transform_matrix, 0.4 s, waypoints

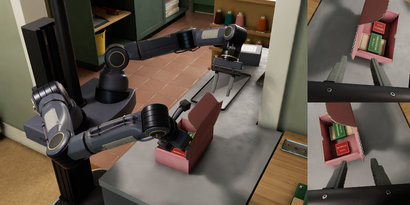R 598 -168 190, -1 61 -79, 98 -15 -13, 45. L 583 172 192, 5 -60 -80, -97 -21 10, 45. Base. Camera 1002 -901 888, -47 69 -55, 84 54 -4
right matrix: 0.194 0.981 -0.012 0.598 0.778 -0.146 0.610 -0.168 0.597 -0.128 -0.792 0.190; gripper: 0.045
left matrix: 0.231 -0.972 0.046 0.583 -0.769 -0.211 -0.603 0.172 0.596 0.104 -0.796 0.192; gripper: 0.045
base: 0.000 0.000 0.000

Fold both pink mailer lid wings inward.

right matrix: 0.205 0.978 -0.030 0.599 0.779 -0.144 0.610 -0.137 0.593 -0.149 -0.792 0.152; gripper: 0.004
left matrix: 0.253 -0.967 0.014 0.589 -0.769 -0.210 -0.604 0.144 0.587 0.142 -0.797 0.152; gripper: 0.000
